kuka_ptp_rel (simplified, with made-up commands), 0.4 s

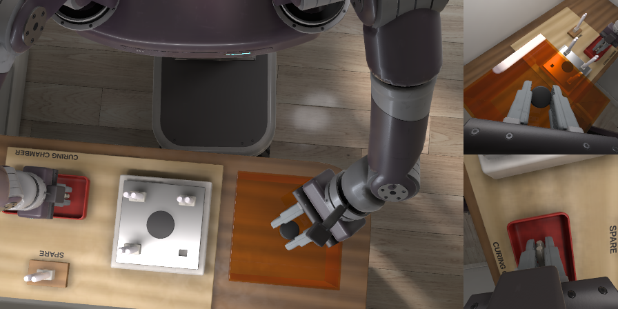R joints 23 48 33 92 -136 -16 28, 387 -284 45, 1 20 -98, 100 -7 0, 15. L joints 15 12 14 120 67 42 53, 448 151 337, 36 -53 -76, -83 -56 -1, 29. Torso joints 905. Base. Camera 433 64 1288, -11 0 -99, -1 100 0

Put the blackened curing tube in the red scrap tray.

R: PTP_REL {A1 -0.32, A2 1.07, A3 1.55, A4 -2.11, A5 2.55, A6 0.20, A7 -2.27}
R: GRIP(12.9)
L: GRIP(0.0)
